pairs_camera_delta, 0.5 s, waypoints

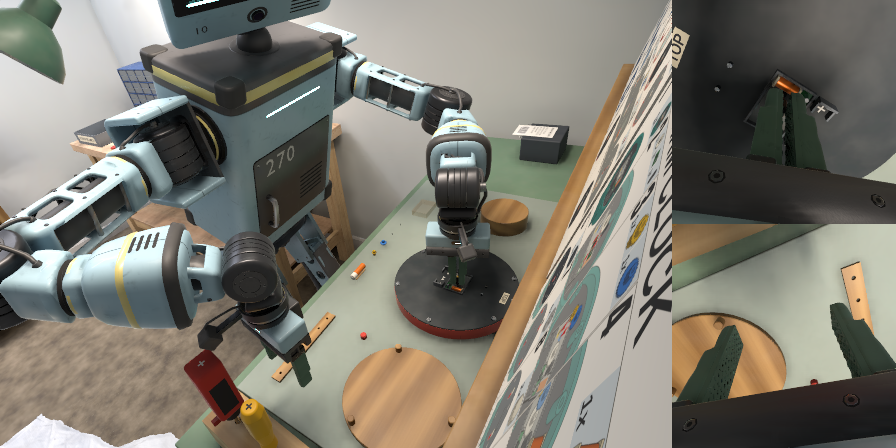R -77 223 630, 17 81 57, -70 -31 65, 70. L 244 107 790, 17 81 56, -94 -3 33, 5. Base. Camera 651, -18 -80 -57

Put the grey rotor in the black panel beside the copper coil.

R: position x=-1 y=+0 z=+0 rotation rx=-0.3 ry=-0.4 rz=-0.1 | L: position x=+1 y=+3 z=+2 grip=+1 | base forward=+0 left=+0 turn_left=+0.0
